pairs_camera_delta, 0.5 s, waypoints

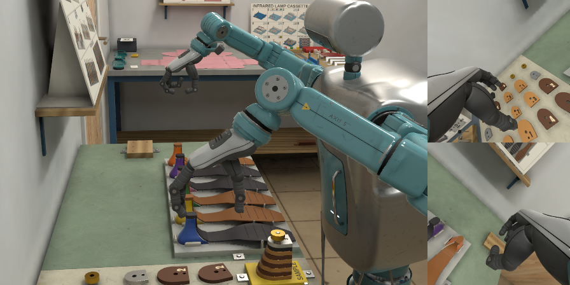R -99 -139 1633, -1 95 32, -99 3 -12, 16, tips 17 25 107, 17 69 108, 6 44 74. L -5 105 918, -2 95 32, 99 -2 12, 80, tips 15 1 125, 24 -94 125, 7 -94 125. Base. Camera 602, 2 -95 -32

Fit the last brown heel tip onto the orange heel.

done
